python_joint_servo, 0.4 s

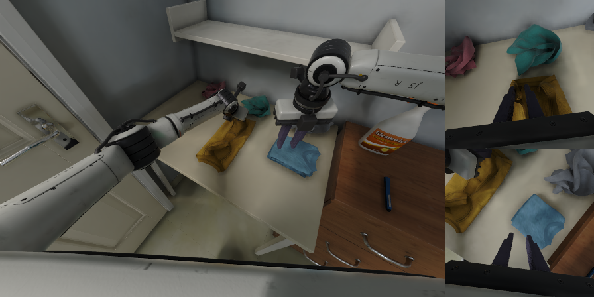R joints 98 41 -96 106 -92 88 -117, 472 -188 937, 12 -7 -99, 2 -100 7, 32. L joints 67 -3 -72 42 39 -50 25, 730 -32 828, 62 -19 -76, -40 -91 -11, 24. Torso joints 345. Base. Head 3 52. Camera 145 4 1308, 62 3 -78, 5 -100 0
right.servo_j([1.719, 0.724, -1.681, 1.856, -1.609, 1.541, -2.033])
right.gripper.move(0.032)
left.servo_j([1.178, -0.056, -1.251, 0.731, 0.679, -0.874, 0.444])
left.gripper.move(0.024)
torso.move(0.345)
base.move(0.000, 0.000, 0.000)
head.move(0.053, 0.899)

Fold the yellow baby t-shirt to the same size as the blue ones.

right.servo_j([1.719, 0.726, -1.681, 1.858, -1.609, 1.540, -2.034])
left.servo_j([1.145, -0.008, -1.212, 0.808, 0.749, -0.826, 0.375])
left.gripper.move(0.033)
head.move(0.054, 0.898)
